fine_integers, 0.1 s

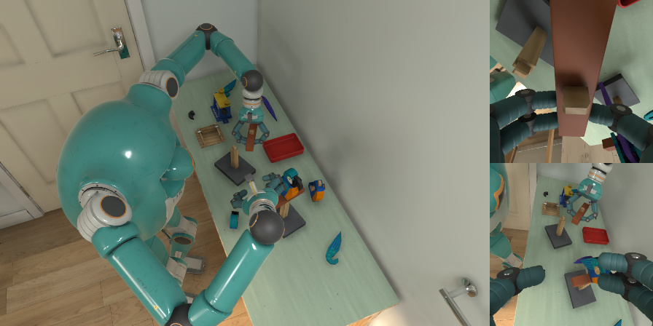R 397 -74 397, -21 79 -58, 84 45 30, 49, tips 0 -34 131, 12 33 132, -12 33 132. L 334 242 185, 2 -40 -92, 100 1 2, 22, tips 0 22 129, 12 -18 130, -12 -17 130. Base. Camera 465 -626 1249, -10 59 -80, 99 16 -1
39734,-7432,39737,-10601,-21001,-9057,4916,0,-3371,13076,1151,3255,13168,-1152,3255,13168,33417,24244,18467,19804,19895,-3903,2217,0,2169,12906,1152,-1769,13046,-1151,-1747,13006,0,0,0

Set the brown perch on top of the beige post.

39741,-7437,39733,-10605,-21003,-9056,4995,0,-3396,13141,1152,3325,13184,-1151,3325,13184,30741,23338,18860,22325,17664,-4200,769,0,794,12247,1151,-597,12513,-1151,-572,12485,-8,-12,0
